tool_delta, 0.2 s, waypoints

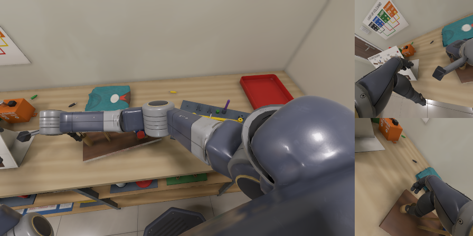R -419 578 352, 0 100 0, -48 0 88, 44, tips 17 15 124, 23 75 126, 6 73 125, -10 41 65, -22 39 60. L -524 416 214, 0 100 0, 57 0 -82, 96, tips 15 12 123, 21 -106 124, 4 -106 125, -13 -107 122, -28 -104 102. Base. Camera 675, 0 80 60, 100 0 0

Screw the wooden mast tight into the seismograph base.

R497501501500500500497t491503500i500500500m500500500r500499501l500500499 L500500500500500500500 B500500500
